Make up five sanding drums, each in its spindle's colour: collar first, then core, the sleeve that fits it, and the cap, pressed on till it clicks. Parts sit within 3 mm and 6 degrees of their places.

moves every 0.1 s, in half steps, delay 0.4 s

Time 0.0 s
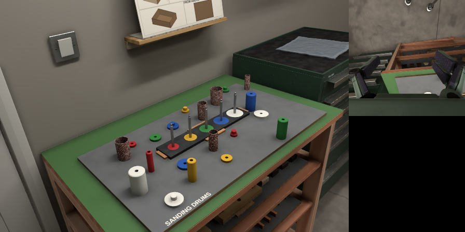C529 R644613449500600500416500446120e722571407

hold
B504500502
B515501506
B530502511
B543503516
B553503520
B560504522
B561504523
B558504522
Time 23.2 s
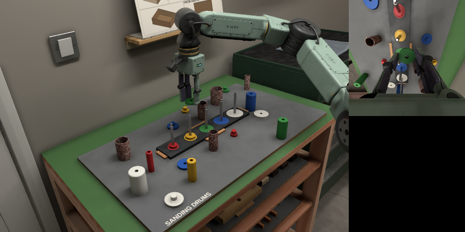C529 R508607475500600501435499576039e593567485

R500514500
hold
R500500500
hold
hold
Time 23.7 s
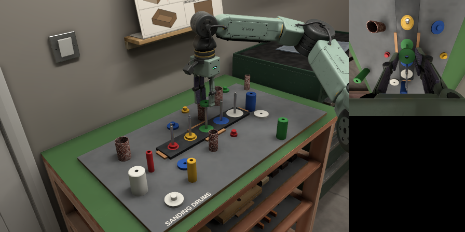C529 R518612476500600500435500576039e605570487

hold
R500504500
R500508500
R500512500
R500514500
R500514500
R500516502
R500528502
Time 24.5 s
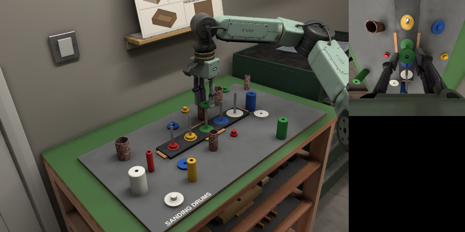C529 R518612476500600500435500576039e605570487

R500544500
R500556500
R500560500
R500560500
R500552500
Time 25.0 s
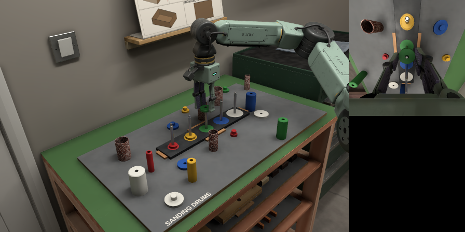C529 R518617476500600500435500576039e606572488

R500536500
R500522500
R500510500
hold
hold
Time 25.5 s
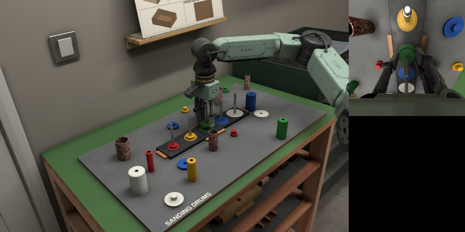C529 R518632476501600500435500576039e606579490

R500500500500502500513
hold
hold
hold
hold
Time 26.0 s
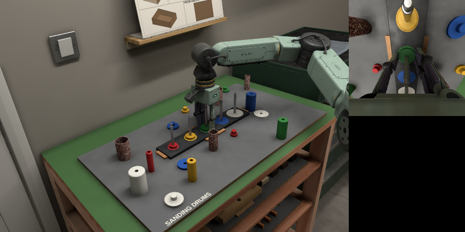C529 R518635476500600500435500576040e606580491

hold
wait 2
R500486500
R500470500
R500442500
R500418498500500500506
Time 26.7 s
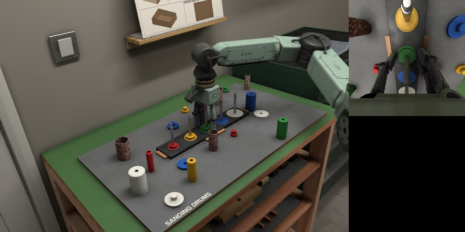C529 R518635476500600500436500577053e606580491

R495406489
R489410474
R474434446
R464462419
R459490406
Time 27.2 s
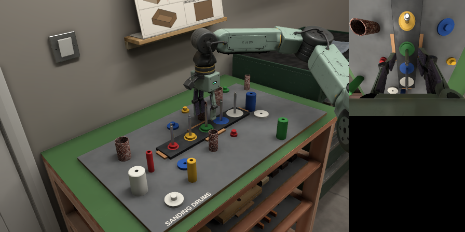C529 R518621476500600500436500577054e606575489

R458504402
R458514402
R456520402
R457530406e425522487
R462542413e424544493
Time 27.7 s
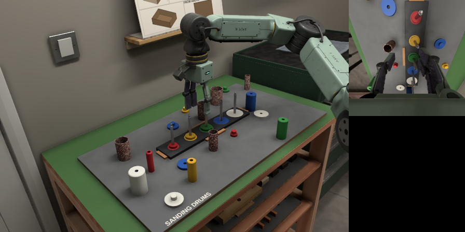C529 R510609458500600501436500577059e596566484

R472560434
R481574455
R491572479
R497562494
R500544500
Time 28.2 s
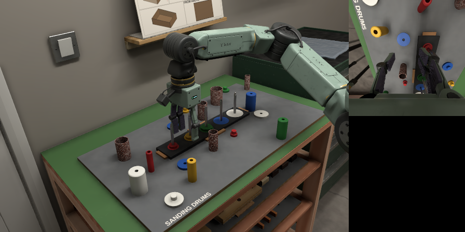C529 R499617434501600501436500577059e577568480

R500526500
hold
hold
R502500500
hold
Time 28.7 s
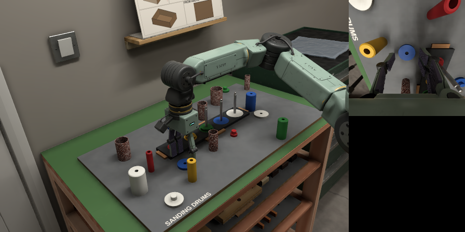C529 R497633430500600500436500577059e571576481

R500502500
R500514500
R500524500500498500483
R500522500
R500514500
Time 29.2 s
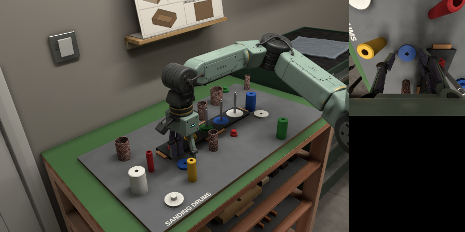C529 R497634430500600500436500577059e571576481

hold
hold
hold
hold
R500488500
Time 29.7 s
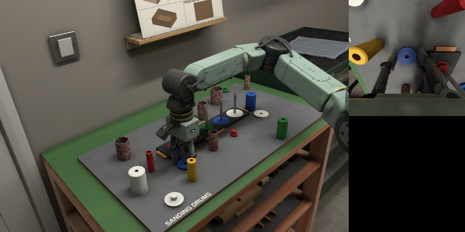C529 R497638430500600500435500576047e571578481

R500470500
R500438500
R501414504
R513406524
R527414546
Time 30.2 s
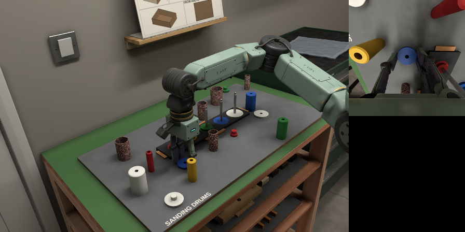C529 R497635430500600500435500576046e571577481

R542434570
R550456585
R553474591
R557482596
R557484596
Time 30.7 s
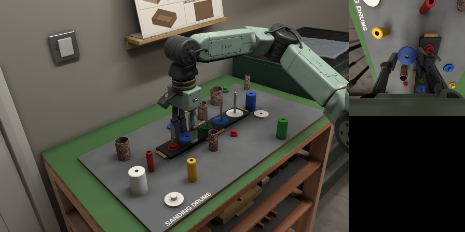C529 R501615436500600500435500576046e576569480

R557484598
R557486596
R557488596
R553492591e566500500
R550500585e561490493
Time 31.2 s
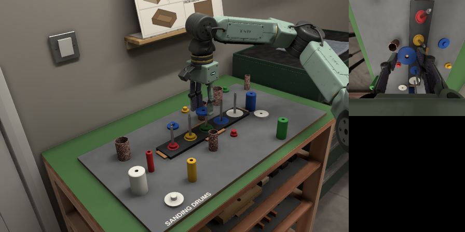C529 R516608460500600500435500576046e597570486

R540512565e547498496
R527522546e532512502
R513526524e518514504
R503524508
hold
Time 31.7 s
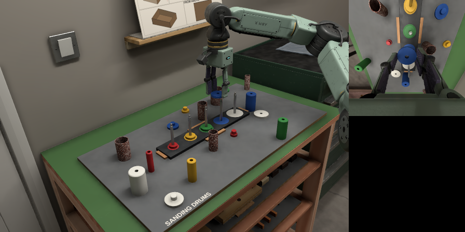C529 R531607486500600500435500576046e617572487

hold
R500500500
hold
hold
R500502500
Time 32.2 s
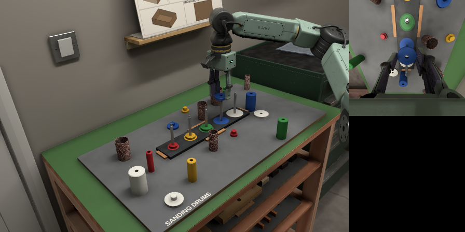C529 R532612489500600500435500576046e619574488

R500506500
R500512500
R500514500
R500516500
R500518500
R500530500
R500544500
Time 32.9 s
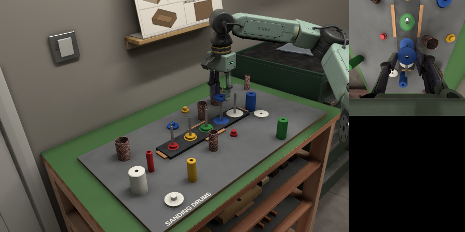C529 R532613489500600500435500576046e620575488

R500556500
R500560500
R500558500
R500552500
R500536500
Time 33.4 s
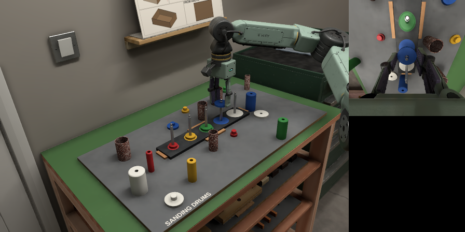C529 R532620489500600500435500576046e620578489

R500520500
R500510500
hold
hold
R500500500500500500513
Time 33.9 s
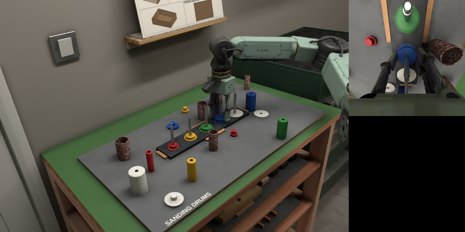C529 R532634489500600500435500576046e622585491

hold
hold
hold
hold
hold
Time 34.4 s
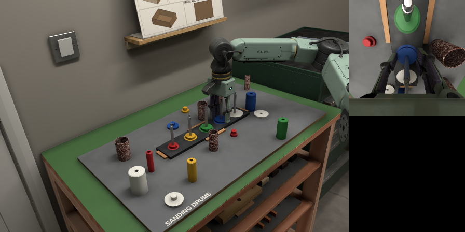C529 R532635489500600500435500576049e622585491

R500486500
R500468500
R500440500
R502420500500502500509
R510410501500510500500
R522418505500520500500
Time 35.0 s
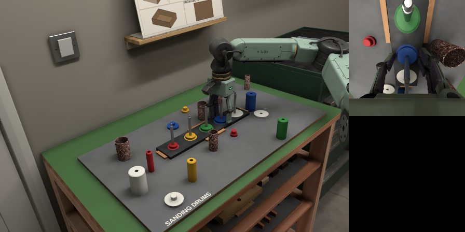C529 R532634489500600500435500576059e622585491

R531444508500530500500
R539468511500536500500
R541484511498538500500
R541490511498538500500
R541494511500538500500
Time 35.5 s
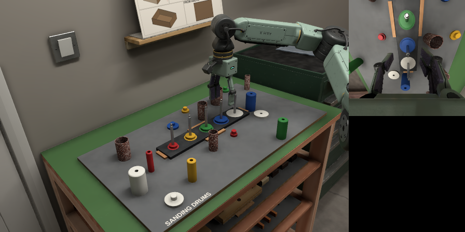C529 R534615489500600500441500580068e622575488

R541498511500538498500
R539500511500536498500
R541502509500536500500
R541504509500536500500
R539504511500538500500
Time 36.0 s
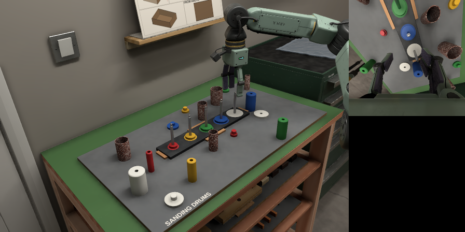C529 R545610492500600500471500596068e632571484

R539506511500538500500
R541508511500538500500
R541512511500536500500
R541516511500538500500
R541522511500538500500
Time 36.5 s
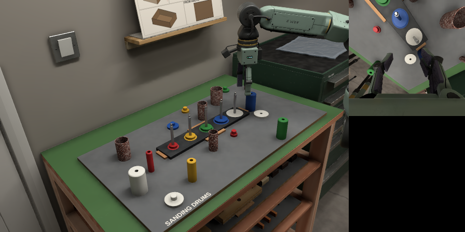C529 R556610495500600500508500600068e645569479

R537532509500534500500
R531554508498528500500
R523570507498520498500
R512572503500512500500
R504560500
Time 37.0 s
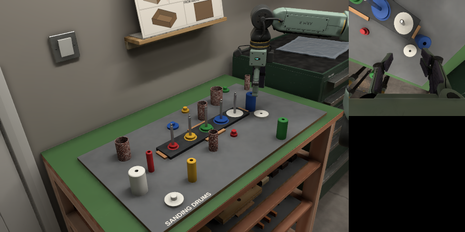C529 R566614497500600500538500592068e652569474

R500544500
R500526500
R500512500
hold
hold
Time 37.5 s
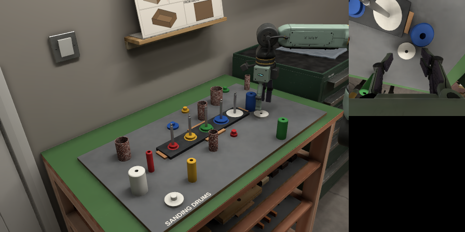C529 R571630499500600500553500585068e658574473

R498514498
R498526498500500500480
R500524498
R500514500
R500506500
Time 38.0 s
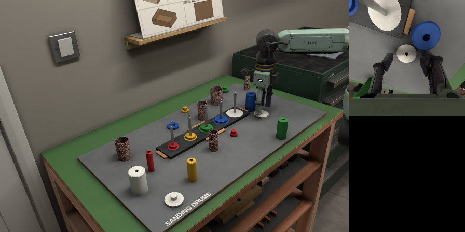C529 R571634499500600500553500585068e658576474

hold
hold
hold
hold
R500488500
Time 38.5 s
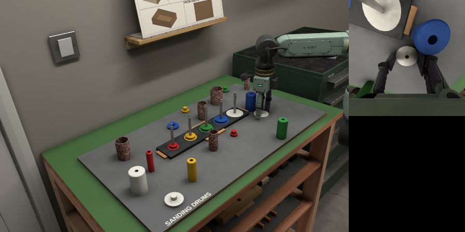C529 R571638498500600500553500585053e659578474

R500470500
R500440500
R498420500500498498500
R492416501500488498500
R484428502500476500500
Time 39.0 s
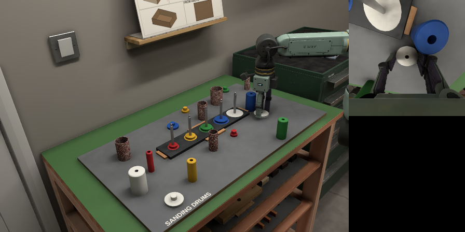C529 R571636498500600500553500585052e659578474

R480450502498468500500
R475466503498464500500
R473478503500464500500
R473482503500462500500
R475484503500462500500
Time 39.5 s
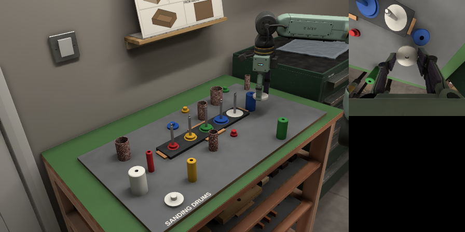C529 R569617499500600500542500591052e656570473

R475486503500464500500
R475486503502464500500
R475486503502462500500
R473488503500462500500
R473490503500462500500
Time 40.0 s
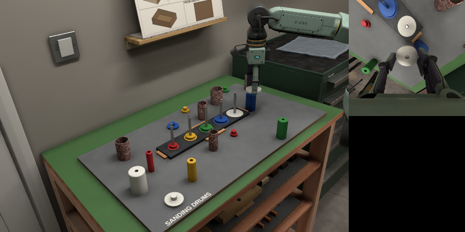C529 R562612499500600500510500600052e648570477

R473490503500462500500
R475490503500464500500
R475492503500464500500
R475494503500464500500
R476498501500464500500
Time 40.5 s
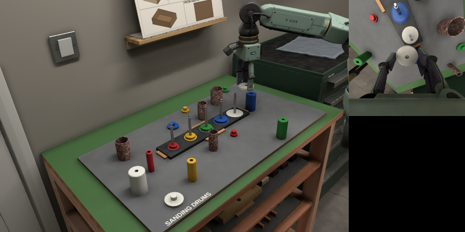C529 R555608500500600500472500596052e640572482

R478502501500466500500
R482512502500474500500
R488520503500480500500e496502501
R494522501e507492495
R498518500e507488493
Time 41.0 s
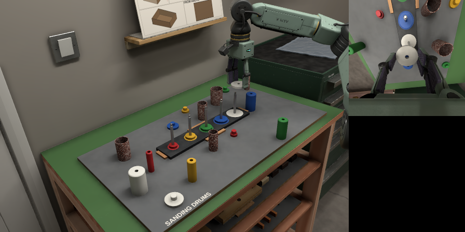C529 R549607501500600500443500582052e633574485

R500512500e506496497
R500506500500500502500e504498499
Re502500500
hold
hold
